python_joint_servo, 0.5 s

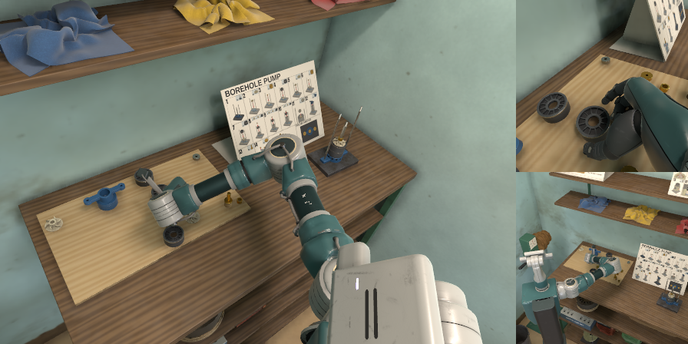R joints 90 70 -114 99 -144 87 -9, 542 -506 45, 58 -28 -77, -43 -90 0, 46, tips 15 5 125, 15 89 125, 6 43 74, -10 40 66, -21 39 60. Torso joints 720. Base. Camera 226 129 886, 4 -69 -72, -98 -18 12
arm.servo_j([1.579, 1.213, -1.986, 1.720, -2.508, 1.521, -0.153])
arm.gripper.move(0.046)
arm.move_thumb(0.015, 0.005, 0.125)
arm.move_index(0.015, 0.089, 0.125)
arm.move_middle(0.006, 0.043, 0.074)
arm.move_ring(-0.010, 0.040, 0.066)
arm.move_little(-0.021, 0.039, 0.060)
torso.move(0.720)
base.move(0.000, 0.000, 0.000)

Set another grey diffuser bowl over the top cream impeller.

arm.servo_j([1.556, 1.198, -1.989, 1.696, -2.515, 1.498, -0.137])
arm.gripper.move(0.041)
arm.move_thumb(0.015, 0.009, 0.125)
arm.move_index(0.015, 0.083, 0.125)
arm.move_middle(0.006, 0.044, 0.073)
arm.move_little(-0.021, 0.039, 0.059)
